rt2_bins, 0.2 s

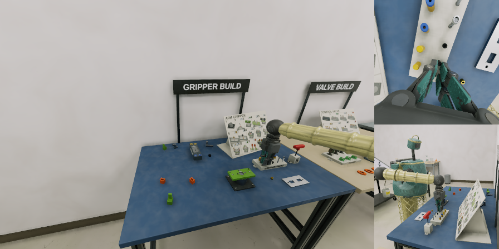R 747 -506 50, -1 0 -100, -99 -16 1, 9. Base. Camera 143 -4 559, 92 -3 -39, -3 -100 0

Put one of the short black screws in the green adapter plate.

0 128 128 128 128 128 128 255 128 128 128
